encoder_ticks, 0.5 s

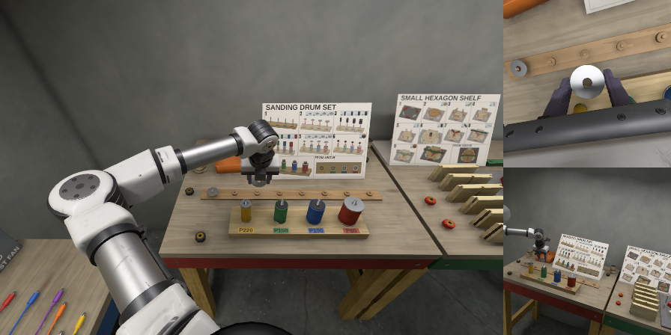R joints -52 96 90 111 100 79 -60, 772 -25 124, 30 0 -95, 0 -100 0, 49. Torso joints 674. Base. Head 0 41. Camera 254 0 634, 75 0 -66, 0 -100 0
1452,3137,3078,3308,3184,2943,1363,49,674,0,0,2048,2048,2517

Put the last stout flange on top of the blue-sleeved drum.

1595,3166,3044,3380,3165,3012,1156,40,674,0,0,2048,2047,2517
